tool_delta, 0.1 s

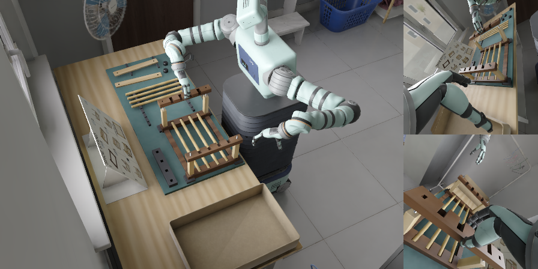R -57 1277 1325, 3 99 -10, 30 -10 -95, 29, tips 8 20 106, 19 61 107, 4 62 108. L 276 1208 969, 0 100 0, 97 0 -26, 81, tips 13 10 103, 18 -89 104, 3 -90 105. Base. Camera 1489, 1 76 64, 100 -1 0

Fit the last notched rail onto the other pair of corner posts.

R500499502500500500485t502522495i499491498m500489497 L500500500 B500500500
